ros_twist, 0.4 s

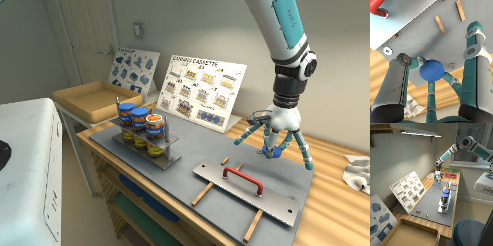R 688 28 902, 1 0 -100, 90 43 1, 52, tips 0 -32 147, 101 -33 139, 21 29 147, -20 28 147, -100 -33 139. Base. Camera 227 -247 1252, 43 76 -48, 87 -49 -1

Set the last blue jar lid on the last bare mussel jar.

twist: {linear: {x: -0.188, y: 0.150, z: 0.107}, angular: {x: -0.01, y: 0.00, z: 0.02}}
gripper: {position: 0.037}
thumb: {thumb_x: 0.000, thumb_y: 0.000, thumb_z: 0.000}
index: {index_x: -0.008, index_y: 0.002, index_z: 0.003}
middle: {middle_x: 0.000, middle_y: 0.000, middle_z: 0.000}
ring: {ring_x: 0.000, ring_y: 0.000, ring_z: 0.000}
little: {little_x: 0.004, little_y: 0.002, little_z: 0.005}
cmd_vel: {linear: {x: 0.000, y: 0.000}, angular: {z: 0.000}}
